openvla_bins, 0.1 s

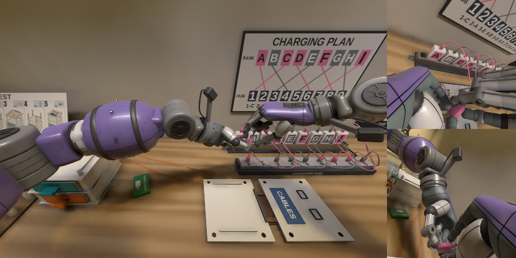R 162 25 379, -38 67 64, -80 -58 14, 11, tips 15 28 124, 15 65 126, 6 43 74, -10 40 66. L 158 53 385, 87 48 -10, -15 6 -99, 4, tips 18 -33 106, 18 -59 107, 7 -45 63, -11 -43 56. Base. Head 0 33. Camera 440, 0 -84 -54

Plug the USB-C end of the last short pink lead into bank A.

128 128 128 128 128 128 29 128 128 128 128 128 128 128 128 128 128 128 128 128 128 128 128 128 128 0 128 128 128 128 128 128 128 128 128 128 128 128 128 128 128 128 128
